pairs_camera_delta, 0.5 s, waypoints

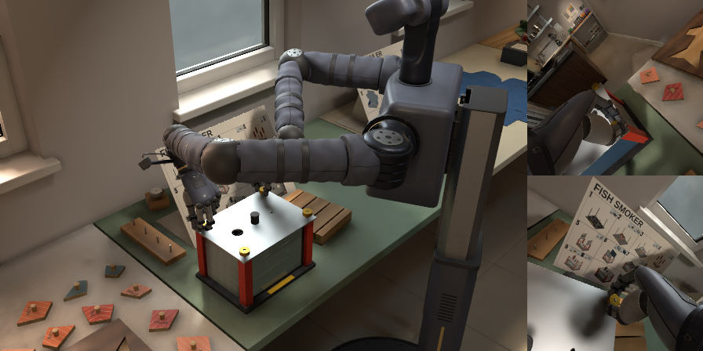R -3 36 1610, 0 85 53, -53 -45 72, 16, tips 15 31 124, 24 59 125, 7 65 126, -10 43 56, -22 42 51. L -159 124 1478, 3 86 52, -57 -41 71, 1, tips 27 -41 121, 23 -55 124, 6 -59 124, -10 -43 56, -22 -41 51. Base. Camera 1062, -1 -85 -53

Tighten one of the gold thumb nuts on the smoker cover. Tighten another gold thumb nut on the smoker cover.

R: position x=+2 y=-1 z=+1 rotation rx=-0.2 ry=-0.9 rz=-0.8 grip=-15 thumb thumb_x=+2 thumb_y=+9 thumb_z=-2 index index_x=-1 index_y=-1 index_z=+0 middle middle_x=-1 middle_y=-8 middle_z=-3 ring ring_x=+0 ring_y=+0 ring_z=+0 little little_x=+0 little_y=+0 little_z=+0 | L: position x=+2 y=-2 z=+1 rotation rx=+0.2 ry=-1.0 rz=-0.3 grip=-1 thumb thumb_x=-10 thumb_y=-3 thumb_z=-1 index index_x=+0 index_y=+2 index_z=-1 middle middle_x=+0 middle_y=+5 middle_z=-2 ring ring_x=+0 ring_y=+1 ring_z=+0 little little_x=+1 little_y=+1 little_z=+0
